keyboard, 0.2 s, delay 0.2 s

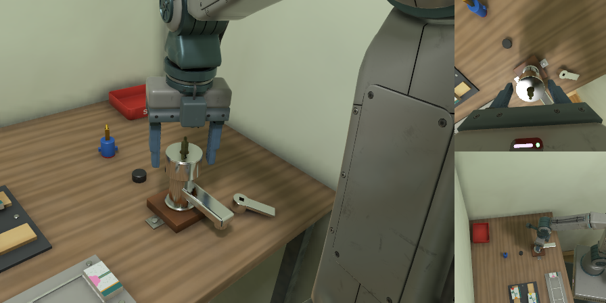R -26 344 503, -1 100 1, 96 1 26, 74. Camera 452, 6 54 84, 99 -12 0

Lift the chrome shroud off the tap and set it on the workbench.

> x40
